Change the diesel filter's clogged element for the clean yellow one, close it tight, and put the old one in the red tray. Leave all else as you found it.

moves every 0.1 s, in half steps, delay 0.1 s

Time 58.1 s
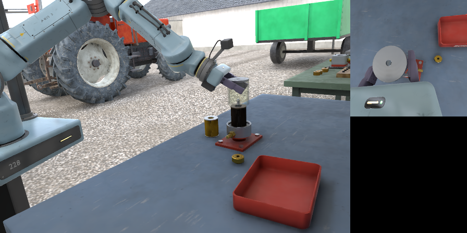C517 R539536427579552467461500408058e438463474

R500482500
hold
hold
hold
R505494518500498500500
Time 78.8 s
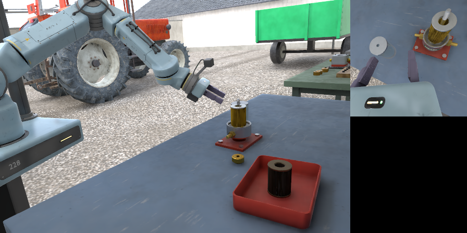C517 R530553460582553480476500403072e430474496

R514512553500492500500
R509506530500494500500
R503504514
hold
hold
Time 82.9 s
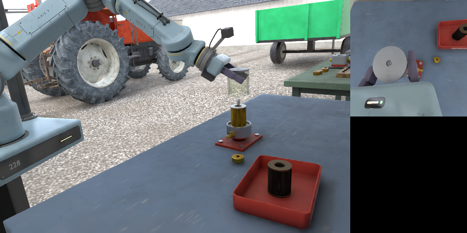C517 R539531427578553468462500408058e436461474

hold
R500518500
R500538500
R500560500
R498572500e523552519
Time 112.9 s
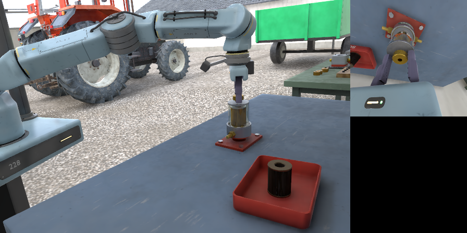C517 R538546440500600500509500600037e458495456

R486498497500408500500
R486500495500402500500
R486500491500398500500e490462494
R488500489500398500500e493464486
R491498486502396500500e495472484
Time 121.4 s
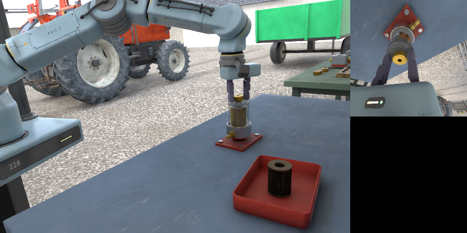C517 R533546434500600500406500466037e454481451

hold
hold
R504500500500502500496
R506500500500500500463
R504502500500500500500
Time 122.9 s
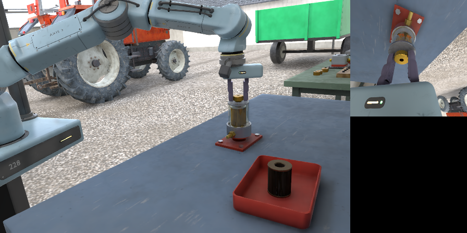C517 R534546436500600500404500528028e455483454

R508500510498604500500
R510500508498604500500
R512500507498602500500
R514500503498602500500
R514500501498602500500
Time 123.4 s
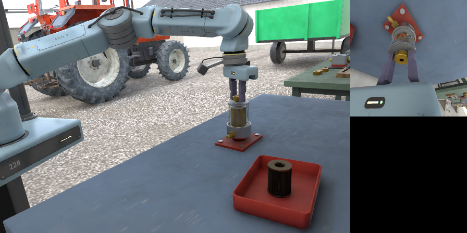C517 R536547439500600500471500596028e456491458

R516500499498600500500
R514500495498600500500
R514500493498598498500
R512500491498598500500
R511500488498596500500
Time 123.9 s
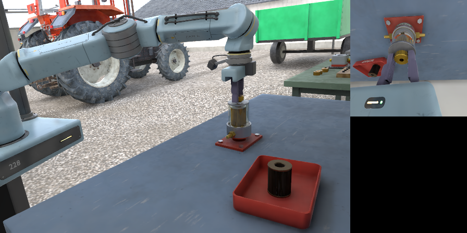C517 R539547439500600501561500579028e459498454

R509500486496596500500
R507500484496598500500
R505500482498602500500
R501500482498602500500e505502488
R499500482498604500500
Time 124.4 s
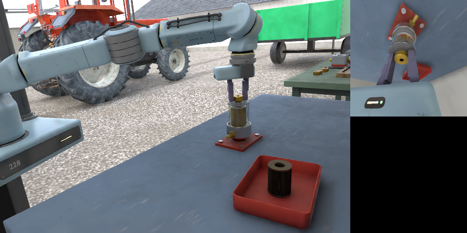C517 R541547436500600501600500497028e460502450

R495500482498606500500
R493500484498606500500
R489500485498606502500
R487500487498608502500
R486500491500608500500
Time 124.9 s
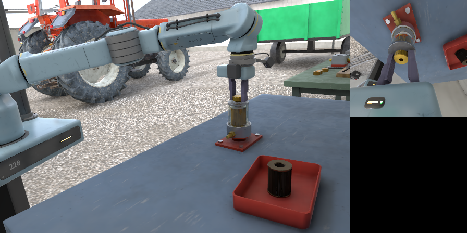C517 R539547432500600500552500415029e460503451

R490500496500592500500e493492520
R492500498500568500500e493480514
R494500498500550500500e496482508
R496500500498536500500
R498500500498522500500e498492506
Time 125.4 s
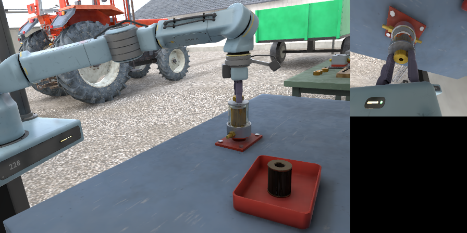C517 R537547432500600500487500401029e459501456

hold
R500500498500502500500
hold
R498500498500504500500
R496500500500524500500
R496500500500540500500
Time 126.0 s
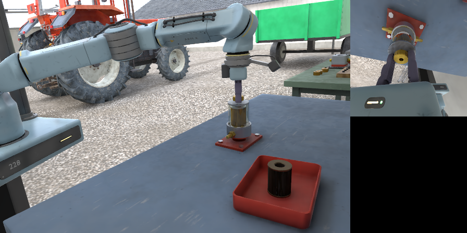C517 R536547432500600500480500402029e459500457

R498500500500530500500
hold
hold
R498500498500502500512
hold
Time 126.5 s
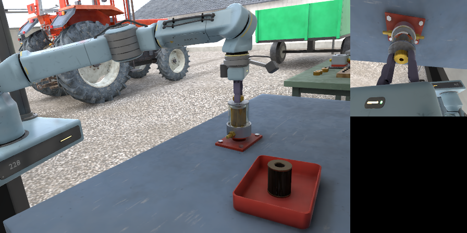C517 R536547432500600500462500407028e458501458

hold
hold
R500496502
R500484498
R496470494
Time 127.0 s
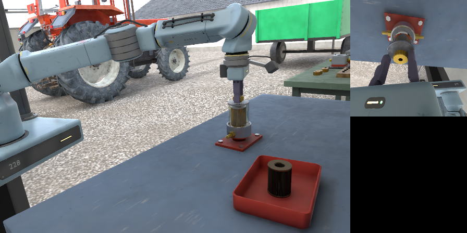C517 R536546432500600500461500408040e458501458

R490458494500496500500
R480450499500492500500
R462442502500484500500
R446438502500474500500
R438438501500470500500
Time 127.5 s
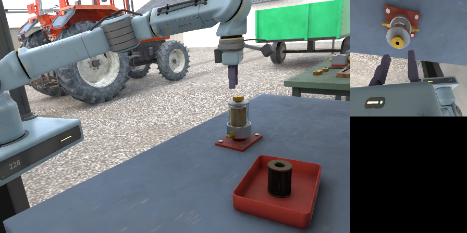C517 R531535431500600500468500405040e456493462

R440446501500472502500
R454462502500480502500
R470476501500486500500
R486488499
R496496500498498502500
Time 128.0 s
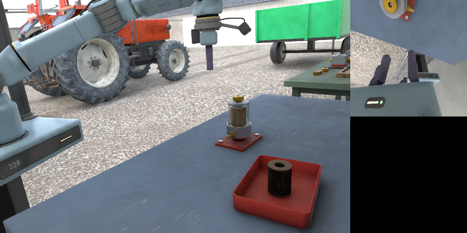C517 R517522432500600500489501401040e447479473

R500500500
R500500500500500500500
hold
hold
hold
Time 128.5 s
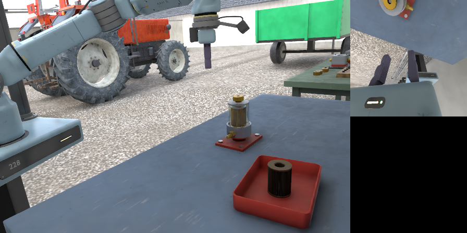C517 R517522431500600500490500400040e447478473

hold
hold
hold
hold
hold
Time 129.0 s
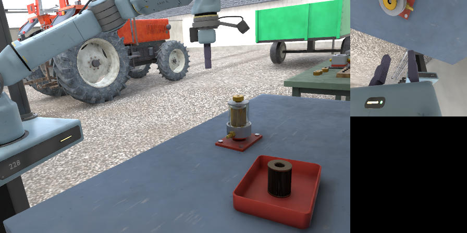C517 R517522431500600500490500400040e447478473

hold
hold
hold
hold
hold
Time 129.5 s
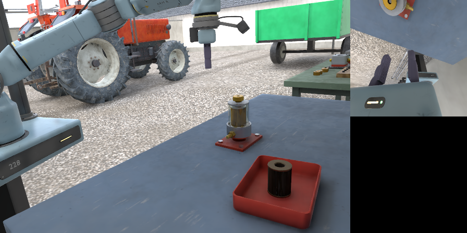C517 R517522431500600500490500400040e447478473

done
